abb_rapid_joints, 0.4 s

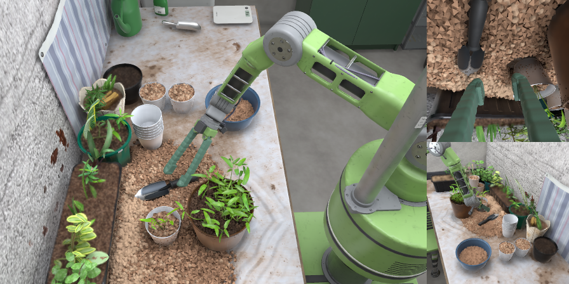R joints -52 71 85 77 49 -147, 276 648 130, -50 54 -67, -74 -67 1, 52. Torso joints 115. Camera -461 540 1263, 62 -2 -79, -3 -100 0
MoveAbsJ [-52.3,71.0,84.9,77.5,48.5,-146.5], vmax, fine, tool0;
g_MoveTo 52.5;
Set_torso [115.0];

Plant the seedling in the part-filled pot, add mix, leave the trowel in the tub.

MoveAbsJ [-50.1,70.5,94.1,99.0,41.7,-158.3], vmax, fine, tool0;
g_MoveTo 55.4;
